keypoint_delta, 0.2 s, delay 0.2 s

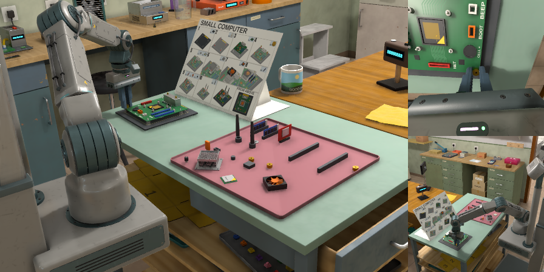R -304 587 1606, 0 100 0, -71 0 -71, 13. Base. Camera 626, -2 41 91, 100 6 0

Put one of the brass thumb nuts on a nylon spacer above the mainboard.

R499500500498500477504501525 B500500500
